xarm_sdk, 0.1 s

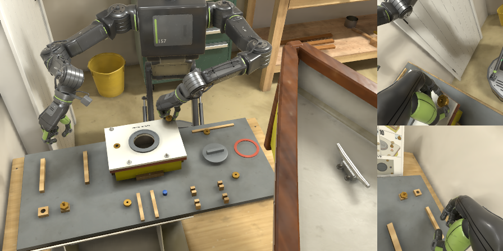R 587 -416 189, 0 0 -100, 66 -75 0, 10, tips 17 29 107, 17 65 108, 6 43 74, -10 40 66, -21 39 59. L 449 -43 133, 1 1 -100, 37 93 1, 10, tips 17 -29 124, 15 -64 125, 7 -45 63, -10 -42 56, -22 -42 51. Base. Camera 1475 -74 1095, -71 7 -70, 10 100 1
right.set_servo_cartesian([587.4, -416.2, 189.3, 180.0, -0.2, 41.2])
right.set_gripper_position(87)
right.move_thumb(17.3, 29.2, 106.7)
right.move_index(17.5, 64.9, 108.1)
right.move_middle(6.3, 43.3, 73.8)
right.move_ring(-9.7, 40.2, 66.1)
right.move_little(-21.2, 39.2, 59.5)
left.set_servo_cartesian([449.5, -43.1, 133.3, 179.3, 0.5, 158.0])
left.set_gripper_position(89)
left.move_thumb(16.6, -29.3, 124.3)
left.move_index(15.3, -63.6, 125.4)
left.move_middle(6.7, -45.1, 62.8)
left.move_ring(-10.4, -42.2, 56.1)
left.move_little(-21.9, -41.8, 50.6)
base.move(0.0, 0.0, 0.0)

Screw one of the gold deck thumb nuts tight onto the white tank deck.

right.set_servo_cartesian([587.5, -416.4, 189.1, 180.0, -0.2, 41.2])
right.set_gripper_position(89)
right.move_thumb(17.2, 29.2, 106.7)
right.move_index(17.6, 65.4, 108.0)
right.move_middle(6.2, 43.4, 74.1)
right.move_ring(-9.7, 40.3, 66.0)
right.move_little(-20.9, 39.2, 59.2)
left.set_servo_cartesian([448.9, -44.3, 132.6, 179.0, 0.1, 130.9])
left.set_gripper_position(0)
left.move_thumb(15.9, -40.9, 121.2)
left.move_index(17.0, -52.1, 122.2)
left.move_middle(6.7, -44.6, 63.2)
left.move_ring(-10.6, -42.4, 56.0)
left.move_little(-21.5, -41.8, 50.4)
base.move(0.1, 0.0, 0.0)
